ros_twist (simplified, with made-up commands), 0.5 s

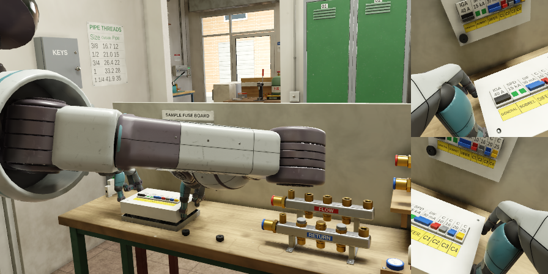R 666 -128 938, 8 26 -96, 100 -1 8, 48, tips 18 11 153, 20 105 155, 9 54 90. L 665 128 942, 9 -26 -96, -100 -2 -8, 49, tips 18 -10 153, 20 -106 155, 9 -54 90. Base. Camera -388 -790 1421, 86 48 -19, 48 -88 -5

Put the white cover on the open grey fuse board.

right_twist: {linear: {x: -0.001, y: 0.001, z: -0.012}, angular: {x: 0.00, y: 0.00, z: 0.00}}
right_gripper: {position: 0.048}
right_thumb: {thumb_x: 0.000, thumb_y: 0.000, thumb_z: 0.000}
right_index: {index_x: 0.000, index_y: 0.000, index_z: 0.000}
right_middle: {middle_x: 0.000, middle_y: 0.000, middle_z: 0.000}
left_twist: {linear: {x: -0.001, y: -0.001, z: -0.014}, angular: {x: 0.00, y: 0.00, z: 0.00}}
left_gripper: {position: 0.049}
left_thumb: {thumb_x: 0.000, thumb_y: 0.000, thumb_z: 0.000}
left_index: {index_x: 0.000, index_y: 0.000, index_z: 0.000}
left_middle: {middle_x: 0.000, middle_y: 0.000, middle_z: 0.000}
cmd_vel: {linear: {x: 0.000, y: 0.000}, angular: {z: 0.000}}
